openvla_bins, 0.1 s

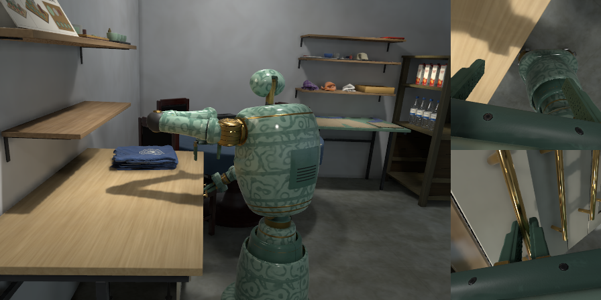R -117 242 2031, -85 52 8, 52 82 25, 12. L -92 37 1726, -6 96 27, 92 -5 38, 110. Base. Camera 1397, 5 -96 -26

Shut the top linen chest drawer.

126 128 128 128 129 128 0 128 128 128 128 128 128 255 128 128 128
